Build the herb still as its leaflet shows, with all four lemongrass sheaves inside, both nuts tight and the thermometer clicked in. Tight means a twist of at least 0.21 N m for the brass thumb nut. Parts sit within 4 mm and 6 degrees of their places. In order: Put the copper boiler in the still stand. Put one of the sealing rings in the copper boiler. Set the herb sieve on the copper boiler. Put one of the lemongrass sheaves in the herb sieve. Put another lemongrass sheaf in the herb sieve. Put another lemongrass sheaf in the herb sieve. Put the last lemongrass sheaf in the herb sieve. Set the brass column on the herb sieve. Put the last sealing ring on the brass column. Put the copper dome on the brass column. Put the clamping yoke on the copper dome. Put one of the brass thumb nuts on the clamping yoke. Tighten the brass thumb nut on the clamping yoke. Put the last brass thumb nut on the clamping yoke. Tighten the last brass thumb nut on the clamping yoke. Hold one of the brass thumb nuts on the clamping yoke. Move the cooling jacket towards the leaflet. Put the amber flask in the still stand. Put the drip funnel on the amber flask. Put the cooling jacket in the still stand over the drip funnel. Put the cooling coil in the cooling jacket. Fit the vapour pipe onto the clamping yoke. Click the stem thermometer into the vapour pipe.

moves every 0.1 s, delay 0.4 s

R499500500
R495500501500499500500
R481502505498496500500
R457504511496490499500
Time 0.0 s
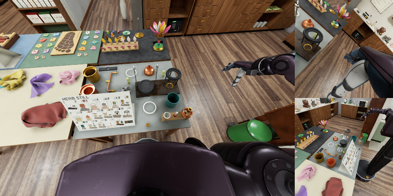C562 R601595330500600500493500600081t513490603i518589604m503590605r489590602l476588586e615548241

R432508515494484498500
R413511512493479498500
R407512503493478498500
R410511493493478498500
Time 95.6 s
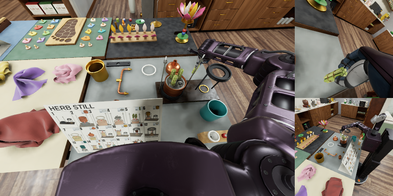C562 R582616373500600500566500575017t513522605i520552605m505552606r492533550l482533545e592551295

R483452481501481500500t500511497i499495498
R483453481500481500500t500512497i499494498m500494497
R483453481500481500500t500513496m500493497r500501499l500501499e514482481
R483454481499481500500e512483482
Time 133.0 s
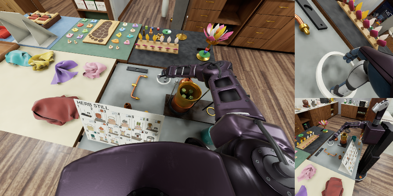C562 R532655377500600500493500600071t512502605i520586603m506585605r492534556l482533550e563569309

R499453479500495500500t501471490m498523494
R499446475500494500500t501469488m498523493e534460491
R498445475499494501500t501466487i501512495m498523493e530460489
R497445475499493501500t501465485m498524492e527461487
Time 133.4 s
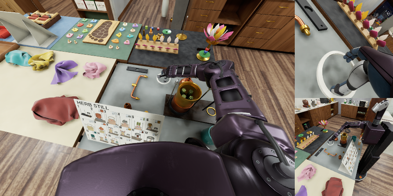C562 R532650374500600500492500600071t512503605i520587604m506587605r492534556l482533550e568566308

R497445475499493500500t502463484i502513494m498525492
R498445475499493500500t502462482
R499454479499495500500i502514493m498526491
R499474487499497500500t502461481m498527491
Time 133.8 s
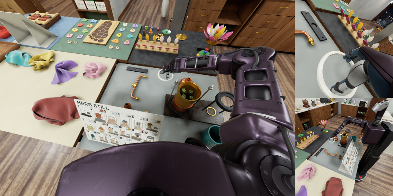C562 R531628365499600501483499599072t511503606i520587605m506587606r492534556l482533550e581550304

R499491495i502513495
Ri502511496m498529490
Ri502509497
Rt503460480i502507498m497530489
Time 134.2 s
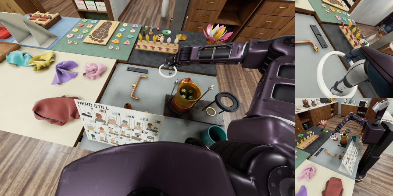C562 R531611357499600501476499597072t511502606i520586604m506586606r492534556l482533550e587541299

Ri501506499 B501500493
Ri501504499m497531488 B505500479
Rt503462481i501503499m497533487 B509500460
Rt504462481i501503499 B512500446
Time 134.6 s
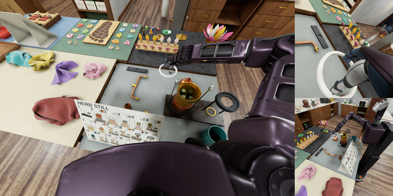C562 R531610357499600500476500597072t511501606i520586604m506585606r492534556l482533550e588540298

Rt504463482i501502500m497535486 B514501439
Ri501501500m497535485 B514501440
Rt505463482i501500500 B512500447
Ri501499500 B508500461
